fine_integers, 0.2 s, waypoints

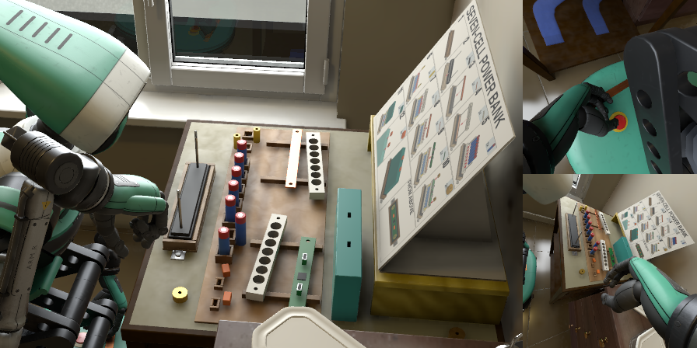R 390 -301 1021, 1 -1 -100, 60 80 -1, 18, tips 15 30 124, 24 63 125, 7 63 125, -10 40 66, -22 39 60. L 107 154 289, -54 -55 -64, -83 18 54, 14, tips 15 -32 125, 21 -82 126, 5 -40 110, -10 -40 66, -22 -40 59. Base. Camera 640 -1021 1714, -9 79 -61, 99 11 0
39034,-30090,102107,9958,29694,-147,1792,1463,3029,12399,2401,6327,12492,659,6317,12510,-980,3987,6592,-2160,3862,5991,10708,15385,28861,16065,-16054,87,1397,1532,-3232,12479,2127,-8227,12614,468,-4030,10978,-980,-4037,6627,-2167,-3952,5932,0,0,0

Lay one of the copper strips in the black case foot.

39032,-30084,102109,9959,29697,-148,1763,1471,3021,12398,2399,6332,12491,661,6312,12513,-983,3983,6586,-2144,3860,5998,11436,16063,28831,16062,-16046,81,1443,1535,-3223,12481,2127,-8426,12614,468,-4039,10978,-1025,-4022,6612,-2149,-3955,5920,0,-6,-2
